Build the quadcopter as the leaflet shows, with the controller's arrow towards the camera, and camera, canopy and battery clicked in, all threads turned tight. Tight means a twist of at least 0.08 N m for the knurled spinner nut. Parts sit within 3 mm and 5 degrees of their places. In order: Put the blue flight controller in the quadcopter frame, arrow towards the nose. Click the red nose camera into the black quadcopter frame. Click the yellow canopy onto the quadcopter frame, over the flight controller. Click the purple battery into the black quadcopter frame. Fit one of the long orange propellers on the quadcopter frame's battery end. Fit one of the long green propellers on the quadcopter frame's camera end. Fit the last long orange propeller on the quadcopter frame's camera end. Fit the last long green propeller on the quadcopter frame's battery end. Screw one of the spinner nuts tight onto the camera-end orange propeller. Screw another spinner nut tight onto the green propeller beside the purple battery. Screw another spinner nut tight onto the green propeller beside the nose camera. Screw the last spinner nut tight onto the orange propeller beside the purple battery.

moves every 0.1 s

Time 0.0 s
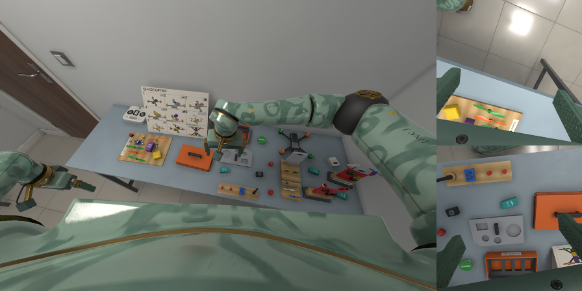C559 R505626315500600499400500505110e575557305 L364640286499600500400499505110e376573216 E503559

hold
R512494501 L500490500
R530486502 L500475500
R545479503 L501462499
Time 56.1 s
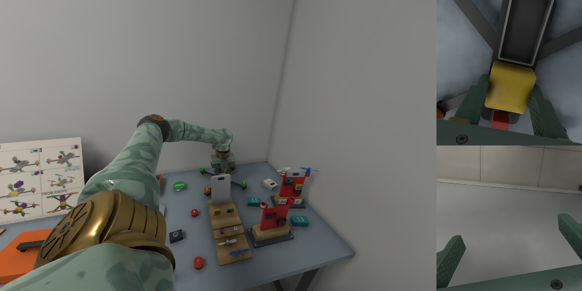C526 R609593180500600500449500586110e580536114 L506615395500600501597499523045e451537353 E560526

L499513500
hold
hold
L499509500
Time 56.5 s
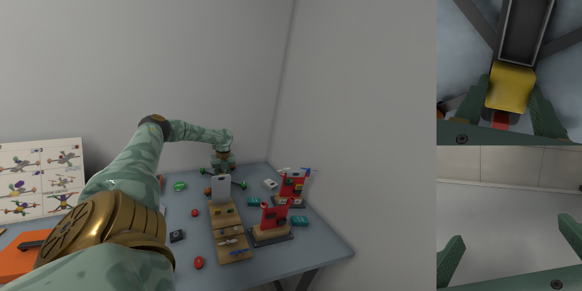C526 R609593180500600500449500586110e580536115 L506616396500600501597500522045e452537353 E560526

L499505500
L499501500
L500497500
hold
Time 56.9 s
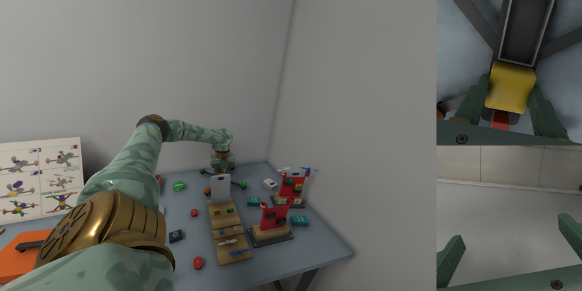C526 R609593180499600500449500586110e579536114 L505615395500600501597500523045e451537352 E560526

L500497499
hold
hold
hold
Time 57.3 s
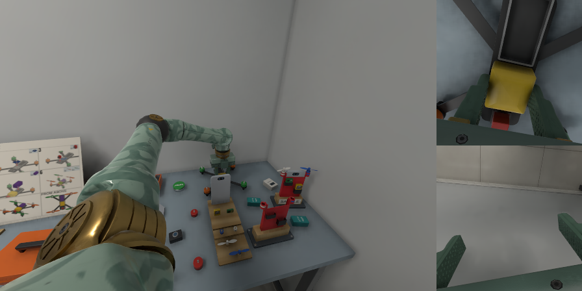C526 R609593180500600500449500586110e579536114 L505615395500600500597500523045e451537352 E560526

L494496495
L488494490500501500500
L483495486
L482498485500501500500
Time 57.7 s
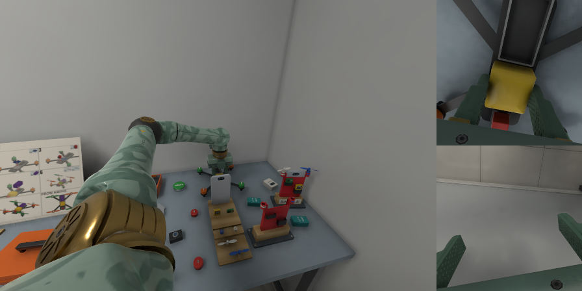C526 R609593180499600500449500586110e579536114 L501614391500600501598500522045e444539351 E560526

L485501487500501500500
L491503491500501500500
L496503495
hold
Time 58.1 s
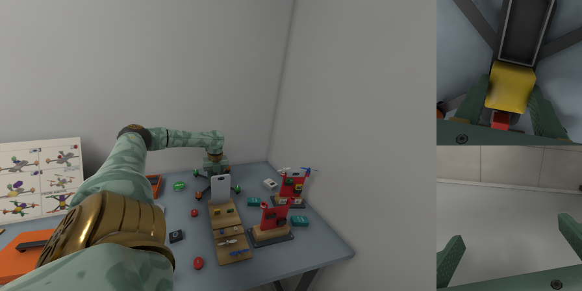C526 R609593180499600500449500586110e579536114 L497615388500600501598500521045e437544349 E560526

hold
hold
L499499500500500500513
hold
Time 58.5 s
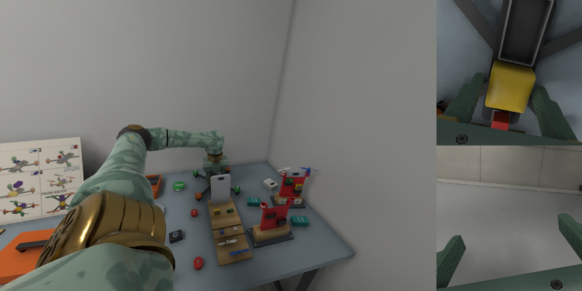C526 R609593180499600500449500586110e579536114 L497615388500600501598500521058e437544349 E560526

hold
hold
L500493500
L500480500
L500469497500492500497
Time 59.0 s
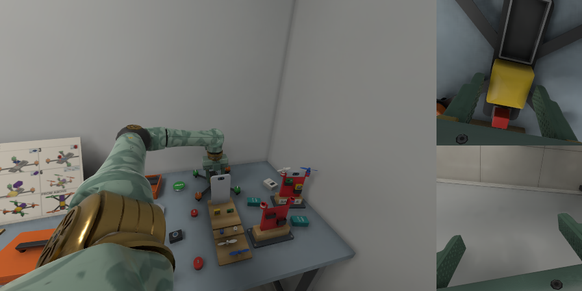C526 R609593180499600500449500586110e579536114 L496612388500600500598500521058e436544348 E560526

L500464492500478500500
L499467489500466501495
L499474487499460501500
L499481486499459500497
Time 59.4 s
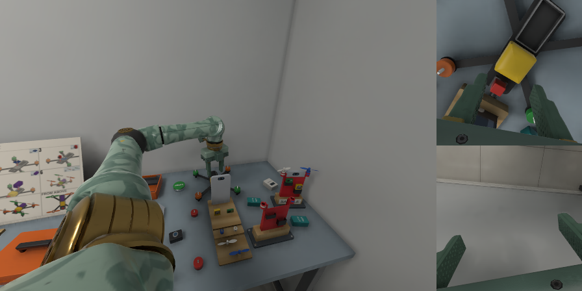C526 R609593180499600500449500586110e579536114 L496599384500600501581499559052e433546347 E560526

L499483486499458500500
L499485487499460501500
L500487488499465501500
L500490492500475501500
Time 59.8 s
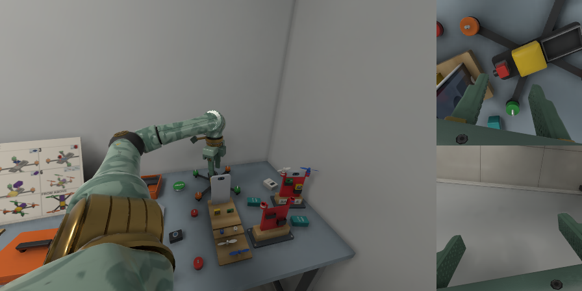C526 R609593180499600500449500586110e579536114 L496592378500600500536500593049e432548346 E560526

L499495496500488500500
L499499499500496500497
hold
L500500500
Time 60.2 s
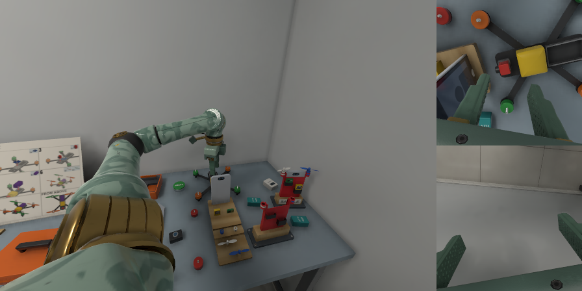C526 R609593180499600500449500586110e579536114 L496591377500600500525500597046e431548346 E560526

hold
hold
hold
B498501505
B494503514
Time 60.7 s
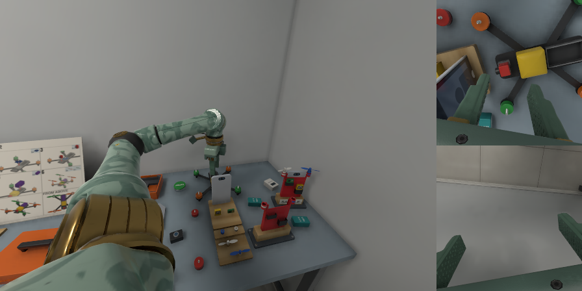C526 R609593180499600500449500586110e579536114 L496591377500600500526500597046e432548346 E560526

B489504525
B484506536
B479508545
B475509553
